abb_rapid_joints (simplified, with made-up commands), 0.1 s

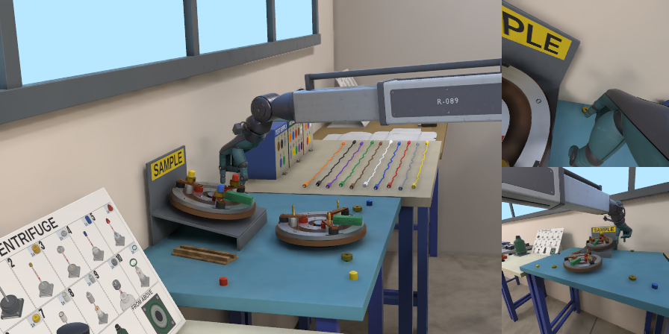R joints 21 85 210 -2 -48 14, 804 -276 947, 6 10 -99, 85 -53 0, 33, tips 15 11 122, 15 83 123, 6 36 87, -9 31 78, -18 32 70. Torso joints 700. Base. Camera 247 1455 1369, 27 -94 -21, -96 -27 -4
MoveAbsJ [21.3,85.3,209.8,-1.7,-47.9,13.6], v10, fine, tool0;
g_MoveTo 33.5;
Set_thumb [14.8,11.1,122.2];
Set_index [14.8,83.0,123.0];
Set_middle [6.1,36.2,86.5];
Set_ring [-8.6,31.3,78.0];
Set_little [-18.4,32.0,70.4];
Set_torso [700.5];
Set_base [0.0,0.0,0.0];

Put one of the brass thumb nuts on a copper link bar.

MoveAbsJ [21.5,85.2,239.5,-5.4,-47.8,22.6], v1500, fine, tool0;
g_MoveTo 23.5;
Set_thumb [14.8,17.1,122.2];
Set_index [14.8,73.0,123.0];
Set_middle [6.0,36.2,86.7];
Set_ring [-8.6,31.2,77.4];
Set_little [-18.1,32.1,70.9];
Set_base [-0.1,0.1,0.0];
